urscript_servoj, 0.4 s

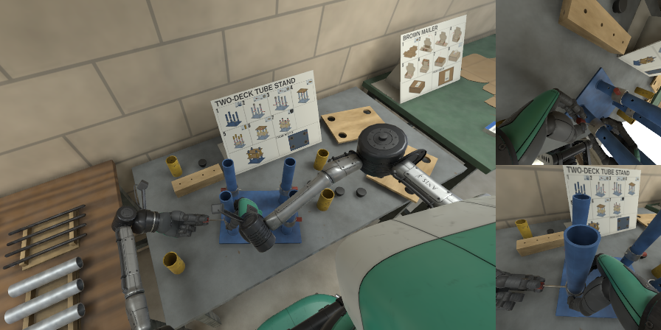R joints 99 7 -106 105 -135 88 -21, 472 108 98, 27 42 -87, 73 -67 -10, 37, tips 15 20 124, 24 71 125, 6 72 126, -10 43 56, -22 42 51. L joints 47 34 -23 64 94 -101 62, 513 187 90, -47 -88 -2, -30 14 94, 5, tips 15 -36 124, 24 -54 125, 6 -57 125, -10 -43 56, -22 -42 51. Torso joints 214. Base. Camera 157 177 770, 57 -24 -79, -44 -90 -4
servoj([1.7263, 0.1235, -1.8502, 1.8277, -2.3483, 1.5293, -0.3712]) # right
rq_move(157) # right
set_thumb([0.015, 0.020, 0.124]) # right
set_index([0.024, 0.071, 0.125]) # right
set_middle([0.006, 0.072, 0.126]) # right
set_ring([-0.010, 0.043, 0.056]) # right
set_little([-0.022, 0.042, 0.051]) # right
servoj([0.8226, 0.5925, -0.3975, 1.1119, 1.6485, -1.7700, 1.0840]) # left
rq_move(243) # left
set_thumb([0.015, -0.036, 0.124]) # left
set_index([0.024, -0.054, 0.125]) # left
set_middle([0.006, -0.057, 0.125]) # left
set_ring([-0.010, -0.043, 0.056]) # left
set_little([-0.022, -0.042, 0.051]) # left
set_torso([0.214])
set_base([0.000, 0.000, 0.0000])

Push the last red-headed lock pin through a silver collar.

rq_move(196) # right
set_thumb([0.016, 0.030, 0.122]) # right
set_index([0.023, 0.066, 0.124]) # right
set_middle([0.006, 0.067, 0.124]) # right
servoj([0.8099, 0.5918, -0.3952, 1.1371, 1.6498, -1.7622, 1.0997]) # left
rq_move(255) # left
set_thumb([0.016, -0.046, 0.121]) # left
set_index([0.022, -0.050, 0.124]) # left
set_middle([0.006, -0.052, 0.123]) # left
set_ring([-0.010, -0.044, 0.055]) # left
set_base([0.000, 0.000, -0.0001])
